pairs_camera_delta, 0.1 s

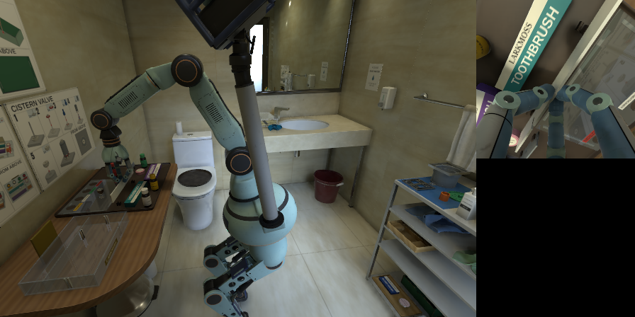R -472 85 917, 2 91 41, -99 6 -8, 0, tips 0 -10 146, 6 4 146, -6 4 146. Base. Camera 516, -2 -91 -41

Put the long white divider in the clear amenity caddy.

position x=+3 y=-3 z=-33 rotation rx=+0.0 ry=-0.5 rz=-0.2 grip=+5 thumb thumb_x=+0 thumb_y=+15 thumb_z=-8 index index_x=-16 index_y=-12 index_z=-12 middle middle_x=+16 middle_y=-11 middle_z=-12
